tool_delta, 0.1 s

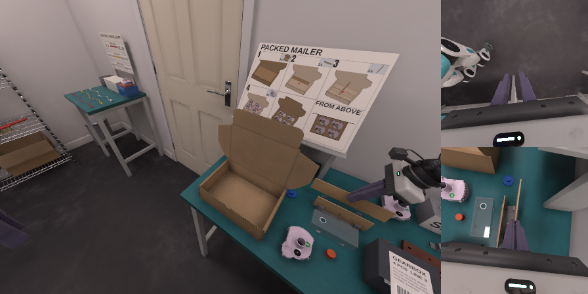R 451 475 307, -32 91 25, 61 0 79, 2. L -399 322 128, 0 100 0, -81 0 58, 25. Base. Head 0 39. Camera 562, 0 64 77, 100 0 0

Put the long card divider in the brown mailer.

R520491455500500500498 B500500500
